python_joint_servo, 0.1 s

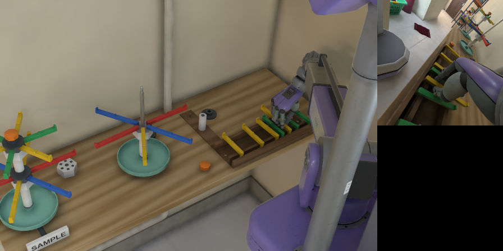R joints 40 75 183 28 -99 -132, 526 -300 44, 0 0 -100, 0 100 0, 11, tips 15 34 122, 24 61 122, 7 59 123, -8 32 78, -19 32 71. Torso joints 660. Base. Camera -457 808 1297, 61 -44 -66, -56 -83 3
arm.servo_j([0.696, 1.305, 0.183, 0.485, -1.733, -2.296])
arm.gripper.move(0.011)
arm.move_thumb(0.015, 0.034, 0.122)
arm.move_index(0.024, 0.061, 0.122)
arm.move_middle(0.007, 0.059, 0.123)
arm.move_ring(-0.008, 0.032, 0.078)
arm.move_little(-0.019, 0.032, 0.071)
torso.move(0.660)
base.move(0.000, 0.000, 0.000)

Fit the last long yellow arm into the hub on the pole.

arm.servo_j([0.696, 1.306, 0.182, 0.485, -1.734, -2.294])
arm.gripper.move(0.000)
arm.move_thumb(0.018, 0.054, 0.114)
arm.move_index(0.022, 0.053, 0.120)
arm.move_middle(0.005, 0.050, 0.118)
arm.move_ring(-0.008, 0.031, 0.074)
arm.move_little(-0.017, 0.031, 0.067)
